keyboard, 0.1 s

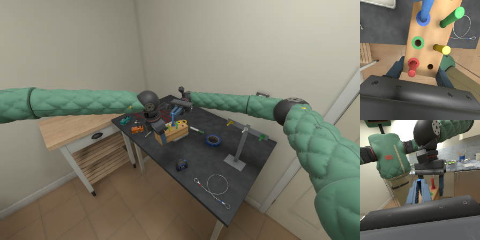R -31 386 590, -41 -4 -91, -91 -1 41, 9. L -96 471 519, 14 98 10, 59 0 -81, 70. Camera 767, 0 58 81, 100 0 0

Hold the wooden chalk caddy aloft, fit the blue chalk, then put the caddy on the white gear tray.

R> f3 x9 L> x14
